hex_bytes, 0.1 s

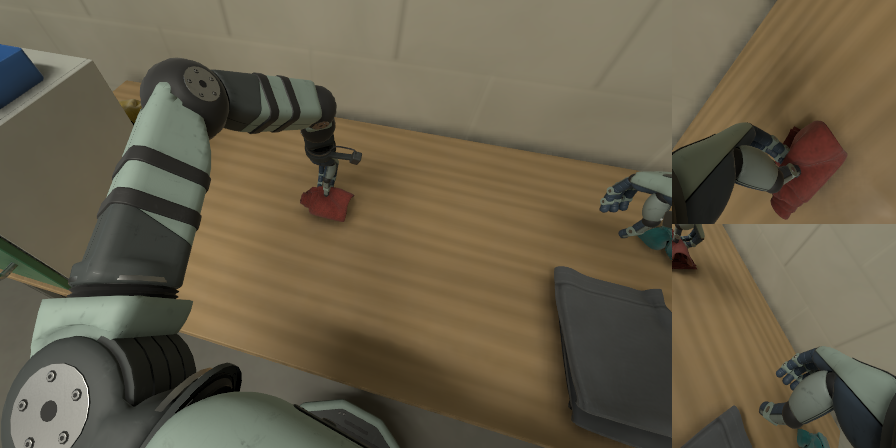R 439 399 293, 0 100 -1, 0 1 100, 36, tips 13 15 104, 18 63 106, 3 63 105, -11 64 102. L -22 582 511, -11 90 -42, -22 -43 -88, 4, tips 13 -32 104, 17 -48 105, 5 -48 105, -10 -46 101. Base. Head 26 54. Camera 652, 0 82 58, 100 0 0

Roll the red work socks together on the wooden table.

8008008008008008008E68008008008008008008008008008008008007FF7C38128488097FBFFF8067F37F9800800800800800800800800800800800800800800
